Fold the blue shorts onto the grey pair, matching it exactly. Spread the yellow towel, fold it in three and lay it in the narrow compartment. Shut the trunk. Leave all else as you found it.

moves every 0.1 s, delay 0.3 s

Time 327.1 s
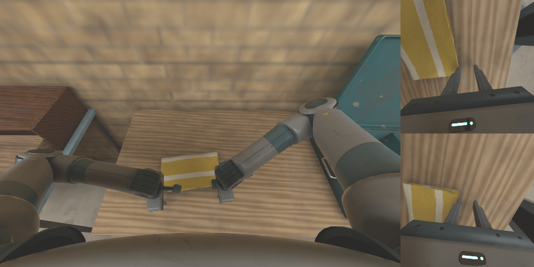C554 R526686295499600507512507401036e598593327 L464685288499600506511506401040e380615294 E500554

R501488505500487501500 L499488505498487499500
R501487506501485501500 L498488506498485499500
R500487507501484501500 L498487507499484499500
R501486508501483501503 L498487508499483499500
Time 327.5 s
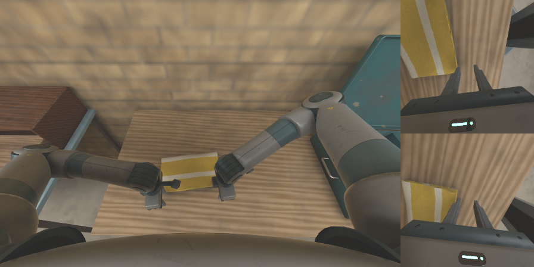C554 R526681294499600501516501401040e599588328 L464680287501600500515500401042e380612296 E500554

R501487509501482502500e501473506 L498487509499482498500
R501488510501481502500e502474505 L498488510499481498500
R501490511502480502500e502476504 L497490510499480498500
R500492512502479502500e502478503 L497492511499479498500
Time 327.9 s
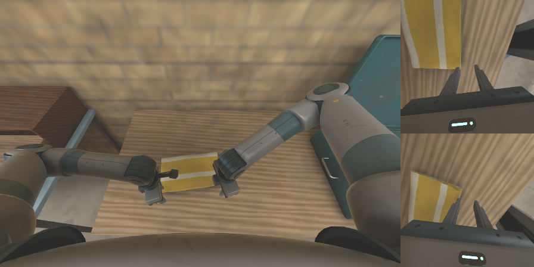C554 R526677297498600502534502406043e599582330 L463676289502600499533498406044e378610295 E500554

R500494513502479502500 L497495512498478498500
R500497514502478501503 L497497513498478498505
R501499514501478501500 L497499514498478498500
R500499514501477502500 L497499515499478498497
